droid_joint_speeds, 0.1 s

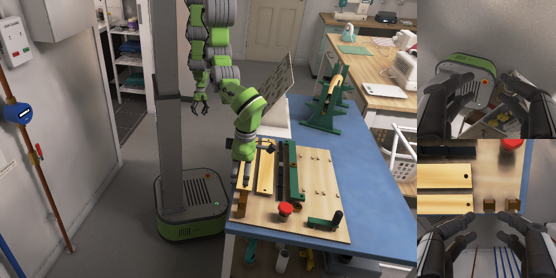R joints 94 3 65 39 129 137 148, 45 -676 975, 1 1 -100, -41 -91 -1, 34, tips 19 -25 146, 18 25 147, -18 25 146, -18 -25 146. L joints 74 -6 1 66 155 86 -88, 134 387 604, -6 -20 -98, 98 19 -10, 40, tips 18 28 147, 18 -27 147, -18 -27 147, -18 27 147. Torso joints 784. Base. Camera -221 -1307 1574, 20 80 -56, 97 -22 3

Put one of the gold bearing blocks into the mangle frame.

[0.03, 0.08, -0.07, -0.04, 0.00, -0.02, 0.01, 0.73, 0.000, 0.000, 0.000, 0.000, 0.000, 0.000, 0.000, 0.000, 0.000, 0.000, 0.000, 0.000, 0.00, -0.01, 0.00, 0.01, 0.00, 0.00, 0.00, 0.68, 0.000, 0.000, 0.000, 0.000, 0.000, 0.000, 0.000, 0.000, 0.000, 0.000, 0.000, 0.000, 0.000, 0.000, 0.000, 0.00]
